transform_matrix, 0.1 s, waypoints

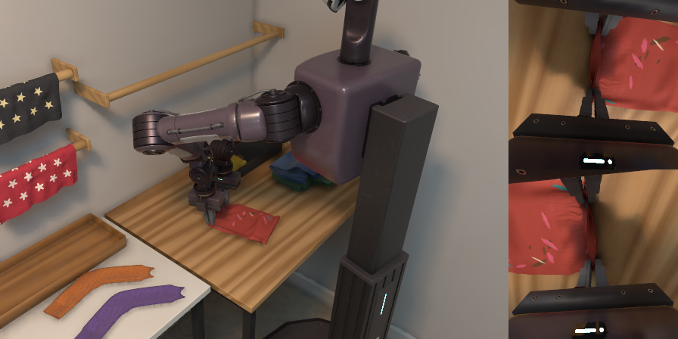R 452 92 814, -6 0 -100, 88 48 -5, 7. L 397 191 814, -2 -12 -99, -88 -48 7, 4. Base. Camera -626 895 1822, 63 -55 -54, -64 -77 3
right matrix: -0.480 0.875 -0.061 0.452 0.877 0.481 0.004 0.092 0.033 -0.051 -0.998 0.814; gripper: 0.007
left matrix: 0.483 -0.875 -0.015 0.397 -0.870 -0.479 -0.118 0.191 0.097 0.070 -0.993 0.814; gripper: 0.004
base: 0.000 0.000 0.000

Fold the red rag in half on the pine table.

right matrix: -0.475 0.878 -0.065 0.452 0.880 0.476 0.002 0.091 0.033 -0.056 -0.998 0.829; gripper: 0.005
left matrix: 0.483 -0.876 -0.014 0.397 -0.871 -0.478 -0.114 0.192 0.093 0.067 -0.993 0.828; gripper: 0.006
